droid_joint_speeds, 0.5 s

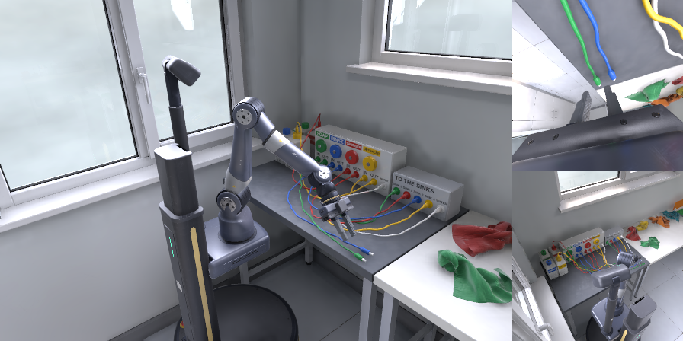R joints 56 19 107 -55 30 82, 244 -434 67, -4 -67 -74, 100 -7 1, 28. Torso joints 369. Base. Camera -585 -1111 812, 51 75 -42, 81 -59 -6

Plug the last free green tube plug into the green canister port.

[0.07, 0.14, -0.08, -0.08, -0.08, 0.04, 0.75, 0.000, 0.000, 0.000, 0.000]
